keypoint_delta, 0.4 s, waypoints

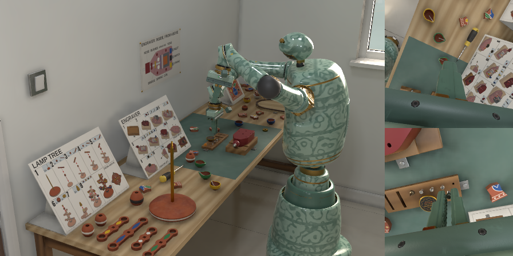R 119 973 2372, 0 100 -1, -45 -1 -89, 8. L 101 703 2061, -23 96 -14, -95 -20 22, 0. Base. Camera 1079, 0 38 93, 100 -1 0

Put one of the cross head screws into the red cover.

R589480500500500496504500504 L502500501495500500504502498
